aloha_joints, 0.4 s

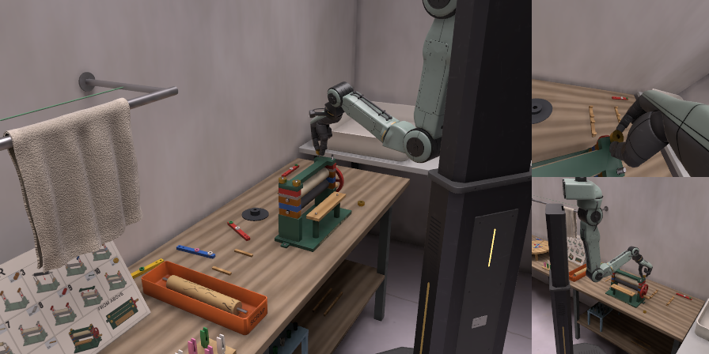R joints -22 0 112 -14 -77 22, 543 154 247, 0 0 -100, 100 -1 0, 9, tips 20 36 148, 21 76 150, 8 54 76, -13 51 68. Torso joints 829. Base. Camera -1041 852 866, 88 -27 -39, -31 -95 -3
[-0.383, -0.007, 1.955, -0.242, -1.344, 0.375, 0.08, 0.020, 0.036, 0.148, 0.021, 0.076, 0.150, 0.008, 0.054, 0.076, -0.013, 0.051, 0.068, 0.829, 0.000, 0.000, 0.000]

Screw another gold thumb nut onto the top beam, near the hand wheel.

[-0.437, 0.008, 1.918, -0.367, -1.388, 0.588, 0.00, 0.022, 0.051, 0.144, 0.023, 0.062, 0.146, 0.008, 0.054, 0.076, -0.013, 0.051, 0.068, 0.829, 0.000, 0.000, 0.000]
